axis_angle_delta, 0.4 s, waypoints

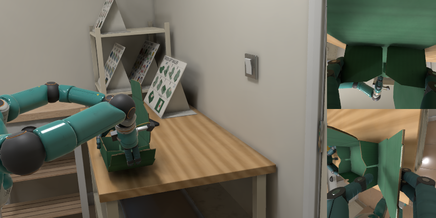R 546 -181 101, 13 59 -80, 9 -81 -58, 32, tips 0 -25 143, 12 25 145, -12 23 144. L 543 109 48, -2 -89 -45, 100 -2 -1, 126, tips 0 86 138, 12 -77 145, -12 -77 143. Base. Camera 390 -1341 539, 22 94 -25, 97 -24 -6

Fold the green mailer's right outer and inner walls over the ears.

right position: -0.1 7.7 3.8; rotation: -0.95 -0.27 -0.17 17.6; gripper: 6.1; thumb: 0.0 -1.1 0.3; index: 0.0 1.5 0.3; middle: 0.0 1.9 0.2
left position: 0.0 -0.2 -0.8; rotation: 1.00 0.00 0.00 2.5; thumb: 0.0 -1.6 0.7; index: 0.0 2.2 0.6; middle: 0.0 1.0 0.4
